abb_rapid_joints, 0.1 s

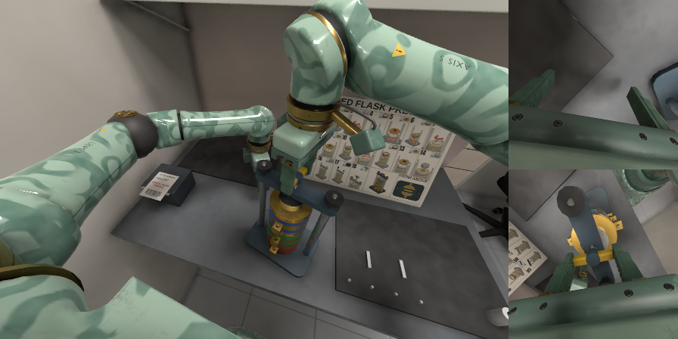R joints 101 3 -77 95 -131 131 154, 382 50 277, 0 -2 -100, -95 32 -1, 56. L joints 82 32 -88 80 109 -100 23, 543 193 63, 0 2 -100, -83 -55 -1, 110. Torso joints 360. Base. Camera 134 32 538, 64 27 -72, 39 -92 0
T_ROB_R: MoveAbsJ [101.3,2.7,-76.5,94.9,-131.3,131.1,154.3], vmax, fine, tool0;
T_ROB_R: g_MoveTo 55.7;
T_ROB_L: MoveAbsJ [81.8,31.9,-87.7,79.5,109.2,-100.5,22.8], vmax, fine, tool0;
T_ROB_L: g_MoveTo 109.9;
Set_torso [360.4];
Set_base [0.0,0.0,0.0];

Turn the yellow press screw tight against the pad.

T_ROB_R: MoveAbsJ [100.9,2.6,-75.8,95.4,-132.6,132.2,160.1], vmax, fine, tool0;
T_ROB_R: g_MoveTo 48.6;
T_ROB_L: MoveAbsJ [81.8,32.0,-87.7,79.8,109.2,-100.5,22.9], vmax, fine, tool0;
Set_base [0.0,-0.2,0.0];
